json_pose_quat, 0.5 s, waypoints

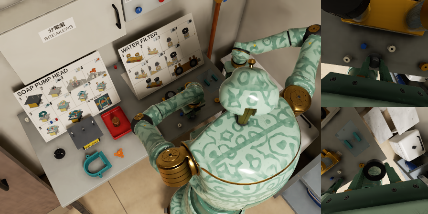R 382 -288 140, -2 0 -100, -31 -95 0, 56. L 360 -43 32, 0 0 -100, 0 -100 0, 26. Base. Camera -229 424 1502, 42 -21 -88, -49 -87 -2
{"right": {"position": [0.382, -0.288, 0.140], "rotation": [0.001, 0.988, -0.157, -0.008], "gripper": 0.056}, "left": {"position": [0.360, -0.043, 0.032], "rotation": [0.001, -1.000, 0.000, -0.001], "gripper": 0.026}, "base": [0.000, 0.000, 0.000]}

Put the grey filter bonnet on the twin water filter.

{"right": {"position": [0.382, -0.289, 0.140], "gripper": 0.046}, "left": {"position": [0.383, -0.054, 0.133], "rotation": [0.001, -1.000, 0.000, 0.000], "gripper": 0.000}}
